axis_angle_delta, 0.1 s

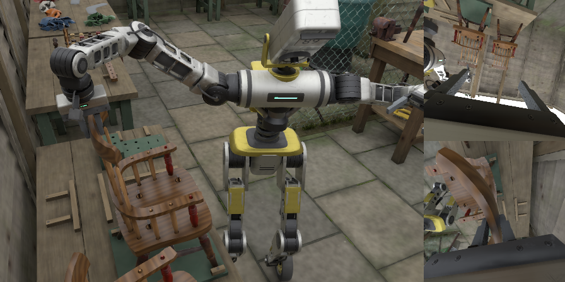R 326 -555 581, -19 4 -98, 34 -94 -10, 24. L 253 328 573, 38 -86 -34, 91 41 0, 110. Base. Camera 1078 -297 1089, -81 5 -58, 5 100 3

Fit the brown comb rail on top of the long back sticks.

right position: 0.0 0.3 -0.6; gripper: 0.0
left position: 0.0 0.0 0.0
base: 0.0 0.0 0.0
